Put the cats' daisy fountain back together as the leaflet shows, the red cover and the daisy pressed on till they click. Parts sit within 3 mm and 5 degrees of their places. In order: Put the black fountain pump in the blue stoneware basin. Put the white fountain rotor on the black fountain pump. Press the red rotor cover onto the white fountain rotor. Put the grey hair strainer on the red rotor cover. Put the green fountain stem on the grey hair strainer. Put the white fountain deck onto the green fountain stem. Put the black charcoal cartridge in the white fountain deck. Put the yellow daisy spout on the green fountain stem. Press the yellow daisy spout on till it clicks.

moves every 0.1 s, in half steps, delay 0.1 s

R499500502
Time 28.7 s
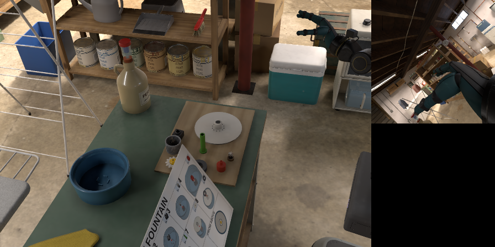C542 R571646519404485522524489597081t513490603i518589604m503590605e665648430

Rm500499500
Ri498500500m500484499
Ri496500500m500463488
Ri496500500m501452468
Ri497500500m502462463
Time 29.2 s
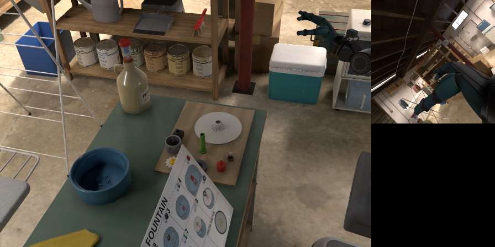C542 R571646519404485522524488596074t513490603i515589604m503564600e665648430

Rm502482471
hold
Rm500498494
Rm500500496
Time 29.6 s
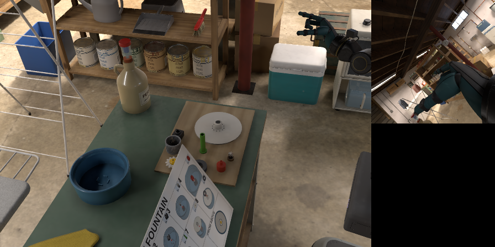C542 R571646519404485522524488596061t513490603i513589604m505537566e665648430

R498502504499500497500
R497510510498502492500
R495522522494506481500
R495540536487508468500e478492502
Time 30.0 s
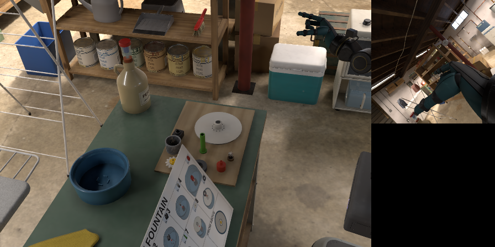C542 R571647520403487522524489596061t513489603i513589604m505537563e665648430

R494558545483508455500e472490506
R495574547478502443500e466488509
R496586541474494434500
R496592529469484429500e451484515
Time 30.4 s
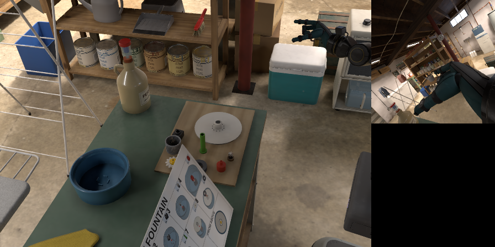C542 R570658527405516525524492597061t513489603i513589604m505537563e660647431

R495590513467470430500e447482519
R493580492468454437500e446484526
R490562472469438447500e449486532
R491540457476424460500e453488538
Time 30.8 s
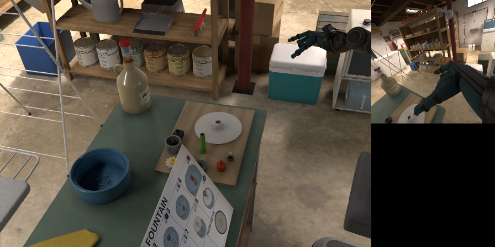C542 R569674527416555502505504600061t513489603i513589604m505537563e652644434

R492514446481416476500e457490543
R497490442489412492500e463492544
R503472443495414504500e469496545
R509460448503418515500e477498544
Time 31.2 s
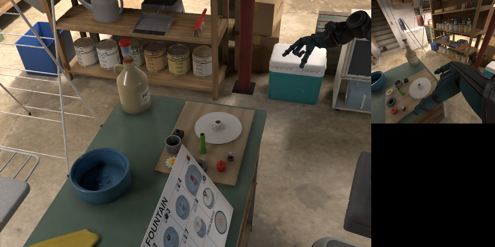C542 R569677517434564459460516590061t513489603i513589604m505537563e645642440

R514454457507428522500e483498541
R518456466507440524500e488500535
R518462475507454522500e490500527
R513474484505468516500
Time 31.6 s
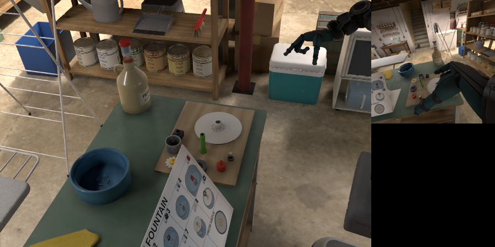C542 R572669508450558436424504564061t513489603i513589604m505537563e641642448

hold
hold
hold
R500500500500500500500
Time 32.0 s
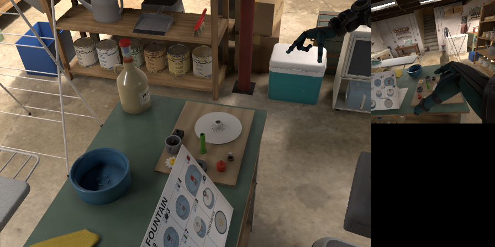C542 R573667507452557433419500558061t513489603i513589604m505537563e640642449

hold
hold
R499500502
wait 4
R498500504
hold
hold
hold
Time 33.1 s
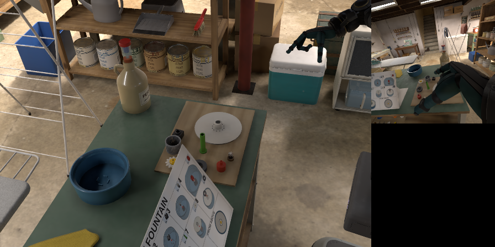C542 R573667507452557434419500559061t513489603i513589604m505537563e640642450

B501500500
B507501502
B518502507
B531503512
B544505516
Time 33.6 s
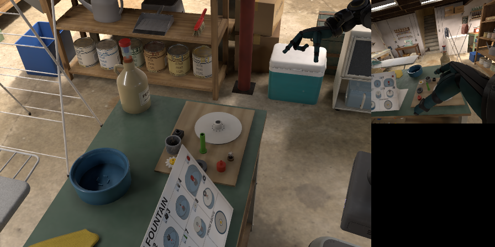C542 R569667508453557433418500558061t513489603i513589604m505537563e637642451

B554506519
B561508522
B565508524
B566508524
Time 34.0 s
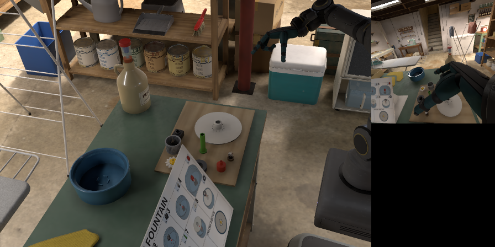C542 R543667510457557430415500553061t513489603i513589604m505537563e617642457

B564508524
B559507522
B552506519
B542505515
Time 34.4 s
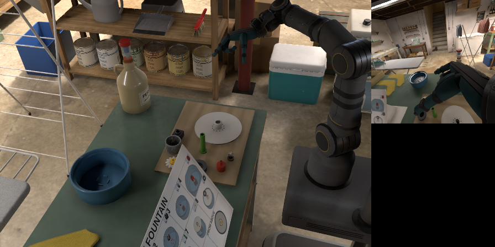C542 R514667511462557428412500547061t513489603i513589604m505537563e591642462

B529504511
B515502506
hold
hold
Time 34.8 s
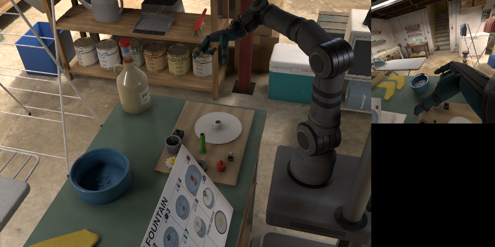C542 R502667510464558427411500545061t513489603i513589604m505537563e578642464

hold
hold
R496504503
R490522506503500499500t500506501i499495501
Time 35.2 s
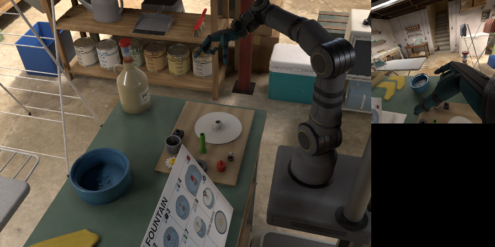C542 R503667510463557427411500545061t513489603i513589604m505537563e578642464

R478546511508500498500t500511501i499489501
R465576520514500496500t500508501i500492501
R455596526516500495500t500506500i500494500
R449612527519502494500t500505500i500496500
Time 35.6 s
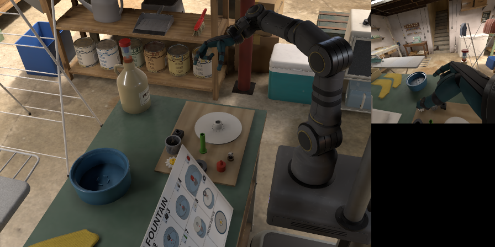C542 R499676512464561430410499545047t513499605i513579605m505537563e577642466

R448616529522502493500t500511501i500489501m500500499
R449618527522502493500t500502500i500498500
R449618527522502493500t500501500
R449620527522502493500t500497499
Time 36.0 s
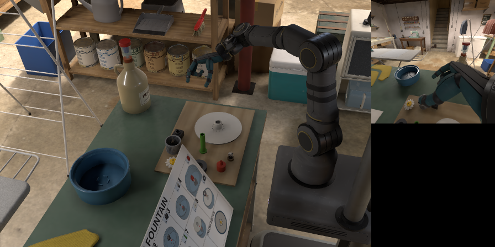C542 R489698518467571438411497545038t513504605i513574605m505537562e571644476

R449620527522502493500
R451620528521502495500t500499500m500500501
R452620527521502495500
R453620525521502495500
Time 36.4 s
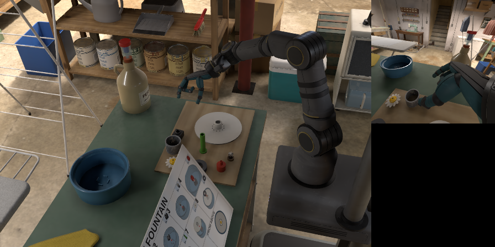C542 R482717522469578446411495545041t513503604i513576605m505537562e566647483

R454620523522502493500
R459612521521502495500
R466600518519502494500
R476582510514502496500
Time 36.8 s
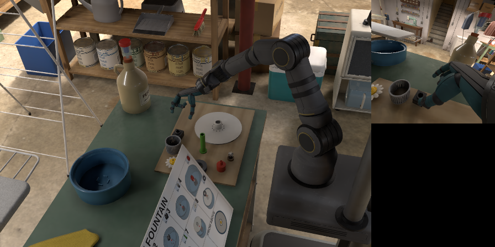C542 R474739527472586457411493544041t513503605i513576605m505537563e557655494

R486562504511502497500
R494538499
hold
hold
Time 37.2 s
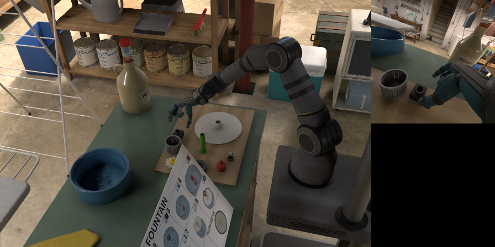C542 R472747527473588461411492544041t513503605i513576605m505537563e555659497

hold
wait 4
R498514492t500504500i500494500
R494530481499500502500
R492542477t500504500i500494500
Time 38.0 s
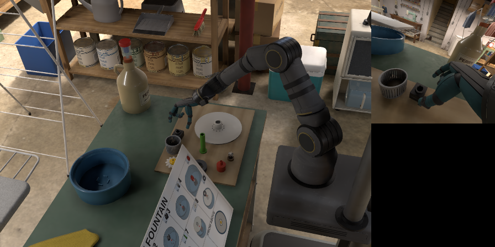C542 R472748527473588462411492545040t513503605i513575605m505537563e554659497

R489540478t500503500i500495500
R491528486t500503500i500495500
Rt500503500i500495500
Rt500504500i500495500
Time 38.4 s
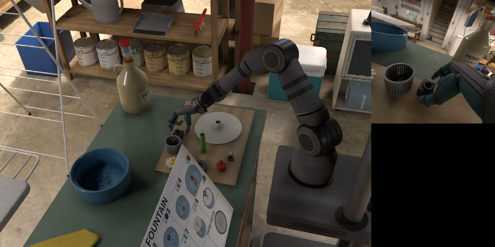C542 R470755523472588461411491545031t513508605i513567605m505537563e553662500

Rt500504500i500495500
Rt500504500i500495500
Rt500504500i500495500
Rt500504500i500495500
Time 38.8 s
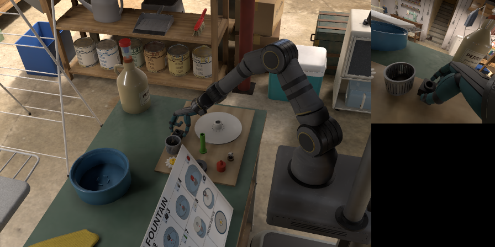C542 R470755523472588461411491545025t513512605i513562605m505537563e553662500

Rt500505500i500495500
R500500500t500501500i500495500
Rt500505499i501495499m500500499
Rt501512498i502489497m500500497
Rt501518496i502485495
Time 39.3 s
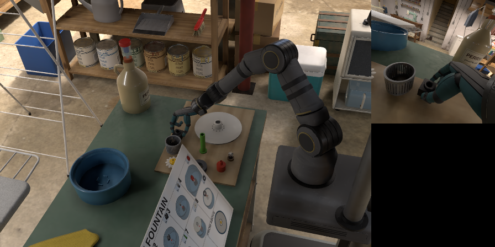C542 R470755523472588461411491545020t513515604i513557605m505537562e553662500

Rm500500497
R500496500t501518496i502484495m500500497
R500478500
R498454499m500500497
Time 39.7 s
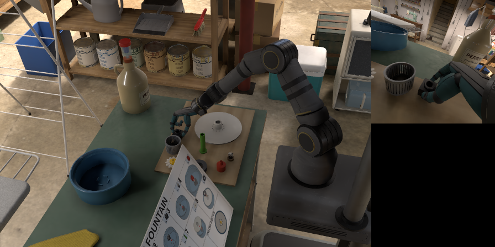C542 R470755523472588461411491545019t513516604i513557605m505537558e553662500

R492428494
R481412485500498500500
R456410468500496500500m500500498
R432416448
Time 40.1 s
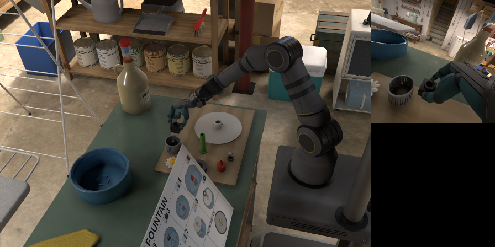C542 R467741521472588461411491544019t513516604i513557605m505537556e555656493

R411432433500496500500
R402446425499496502500m500500498
R396460422499496502500
R395470421499496502500
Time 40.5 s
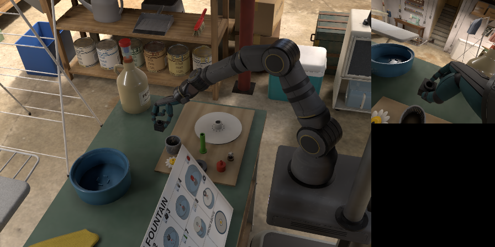C542 R452731509473588460410491542019t513516604i513557605m505537554e549655487

R392482418500496500500
R392492418500496500500
R392504418499496502500
R394514419499496502500
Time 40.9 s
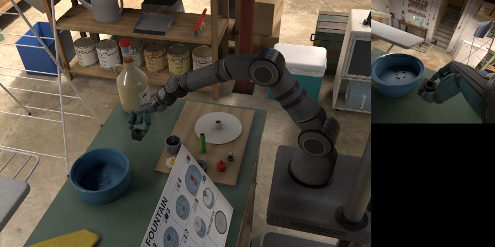C542 R436729496475588459408492539019t513516604i513557605m505537553e541659483

R395526420499496502500
R396534422
R398546423501496503500
R404554429501496503500
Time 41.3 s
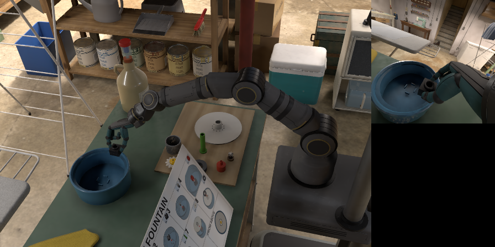C542 R418733483475587458408492537019t513516604i513557605m505537553e528670476

R426570443t503517496m500501499
R450578462499498502500
R474576481499498502500
R488562496
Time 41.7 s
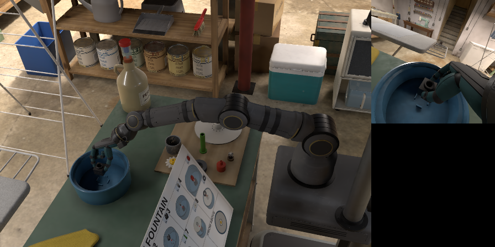C542 R405747473476587458407491535019t514516604i513557605m505538552e517692471

R497538501
R501518503
hold
hold
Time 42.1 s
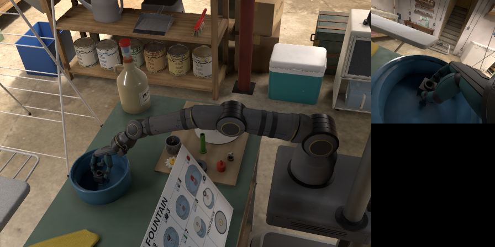C542 R404752472476587458407491535019t514516604i513557605m505538552e516696472

hold
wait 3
R502496501
hold
hold
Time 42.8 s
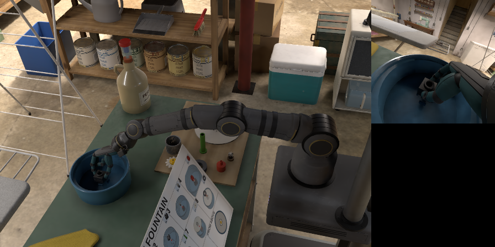C542 R404752472476587458407491535019t514516604i513557605m505538552e516696472

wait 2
R505500503503496499500
R507502504505494498500
R507506504t500517496
R504510502
